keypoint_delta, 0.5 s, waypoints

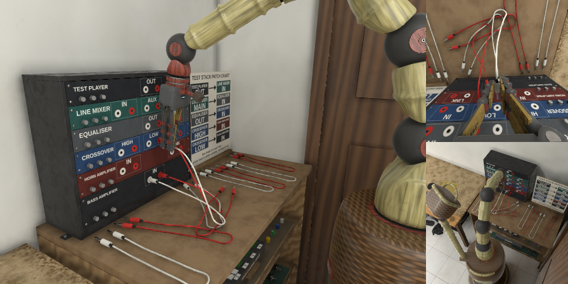R -130 239 856, -16 98 10, -52 0 -85, 13. Base. Camera 461, 0 27 96, 100 0 0

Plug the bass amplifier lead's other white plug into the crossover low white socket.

R493501505494499491506499512 B500500500
